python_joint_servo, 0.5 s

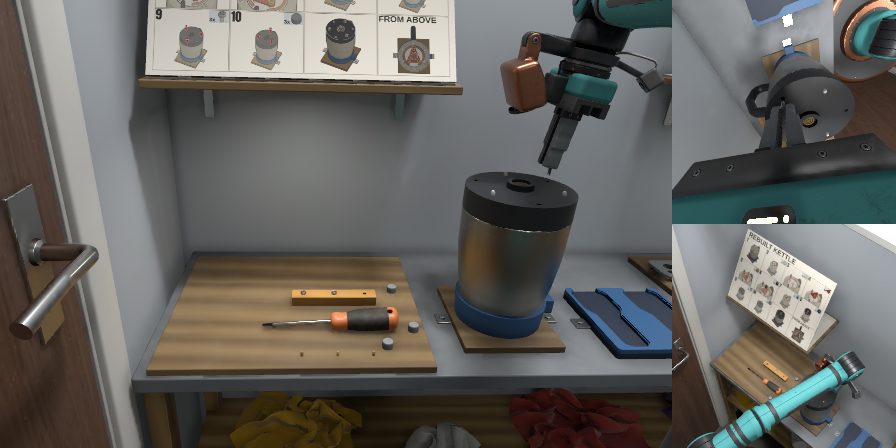R joints -1 -12 104 10 91 -103, 518 46 261, -5 17 -98, -97 -24 1, 7. Base. Camera -226 185 451, 89 22 -41, 25 -97 3
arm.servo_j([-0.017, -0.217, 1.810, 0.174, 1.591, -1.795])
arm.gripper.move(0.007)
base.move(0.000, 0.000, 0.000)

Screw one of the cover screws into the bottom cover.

arm.servo_j([-0.017, -0.218, 1.827, 0.172, 1.573, -1.796])
arm.gripper.move(0.000)
